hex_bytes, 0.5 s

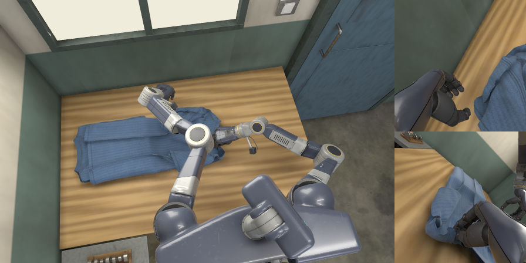R 113 1264 464, -28 96 -2, -95 -29 -8, 0, tips 13 41 125, 22 52 126, 5 51 125, -12 47 121, -28 49 109. L -120 1221 672, 0 100 0, -42 0 -91, 36, tips 15 -22 125, 21 -72 125, 4 -72 125, -12 -73 121, -28 -75 109. Base. Camera 1314, 1 92 39, 100 -2 0

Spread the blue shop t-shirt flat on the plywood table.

8066697E15BA7F9805FFF800800800800800800800800800800800800800800800800800800800800800A04800800800800800800800800800800800800800800800800800800
